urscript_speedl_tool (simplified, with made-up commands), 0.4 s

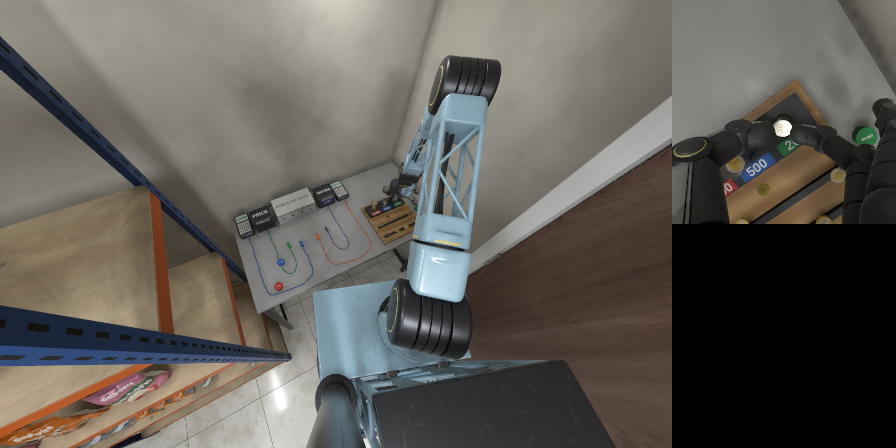R 330 960 774, 7 94 33, 98 0 -21, 15, tips 0 -21 158, 30 105 171, 0 16 159, -30 106 171. Base. Camera 1828, 0 85 52, 100 0 0

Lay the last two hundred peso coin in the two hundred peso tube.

speedl(in_tool([-0.001, 0.000, 0.003, 0.00, 0.00, 0.00]), a=5)
rq_move(255)
set_thumb([0.000, 0.000, 0.000])
set_index([0.000, 0.000, 0.000])
set_middle([0.000, 0.000, 0.000])
set_ring([0.000, 0.000, 0.000])
set_base([0.000, 0.000, 0.000])
